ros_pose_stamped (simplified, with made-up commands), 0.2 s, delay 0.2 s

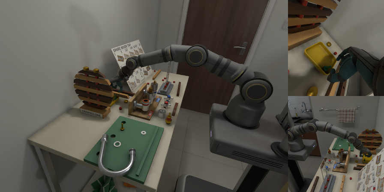R 712 -21 55, -1 0 -100, 100 3 -1, 19, tips 13 17 90, 14 62 92, 5 36 62. Base. Camera 303 693 493, 27 -83 -49, -94 -34 6
pose: {position: {x: 0.7119, y: -0.0205, z: 0.0552}, orientation: {x: -0.696, y: -0.718, z: 0.004, w: 0.001}}
gripper: {position: 0.0189}
thumb: {thumb_x: 0.0133, thumb_y: 0.0174, thumb_z: 0.0903}
index: {index_x: 0.0136, index_y: 0.0616, index_z: 0.0918}
middle: {middle_x: 0.0053, middle_y: 0.0364, middle_z: 0.0621}
base: {forward: 0.0000, left: 0.0000, turn_left: 0.000}

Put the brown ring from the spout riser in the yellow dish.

pose: {position: {x: 0.6540, y: -0.0268, z: 0.1348}, orientation: {x: -0.754, y: -0.654, z: -0.050, w: 0.030}}
thumb: {thumb_x: 0.0134, thumb_y: 0.0172, thumb_z: 0.0903}
index: {index_x: 0.0134, index_y: 0.0613, index_z: 0.0917}
middle: {middle_x: 0.0053, middle_y: 0.0364, middle_z: 0.0622}
base: {forward: 0.0001, left: -0.0001, turn_left: 0.000}
